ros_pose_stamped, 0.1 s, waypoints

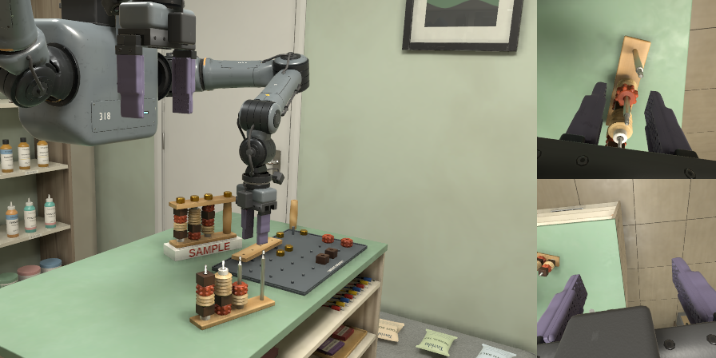R 511 -428 515, 0 0 -100, 0 -100 0, 94. L 399 90 176, 0 0 -100, 93 -37 0, 43. Base. Camera 926 -977 563, -41 89 -20, 90 43 4
right_pose: {position: {x: 0.5106, y: -0.4281, z: 0.5149}, orientation: {x: -1.000, y: 0.000, z: 0.000, w: 0.000}}
right_gripper: {position: 0.0940}
left_pose: {position: {x: 0.3985, y: 0.0897, z: 0.1762}, orientation: {x: 0.828, y: 0.560, z: 0.001, w: 0.000}}
left_gripper: {position: 0.0427}
base: {forward: 0.0000, left: 0.0000, turn_left: 0.000}

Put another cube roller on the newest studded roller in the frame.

right_pose: {position: {x: 0.5106, y: -0.4282, z: 0.5147}, orientation: {x: -1.000, y: 0.000, z: 0.000, w: 0.000}}
left_pose: {position: {x: 0.4111, y: 0.1621, z: 0.1651}, orientation: {x: 0.810, y: 0.587, z: 0.001, w: -0.001}}
left_gripper: {position: 0.0413}
base: {forward: 0.0005, left: 0.0004, turn_left: 0.000}
